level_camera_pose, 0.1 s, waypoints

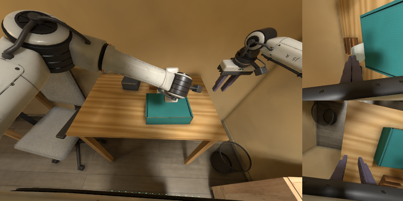R 364 392 430, 0 99 14, -100 0 -1, 35. L 75 368 432, -1 64 77, 1 77 -64, 0. Base. Head 3 49. Camera 574, 0 75 66, 100 0 0
R591598357500599514400500499035 L519592358499564577501577436000 B500500500 E500500

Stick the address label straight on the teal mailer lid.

R591598357499599514400499499035 L523593355499564577501577436000 E498500
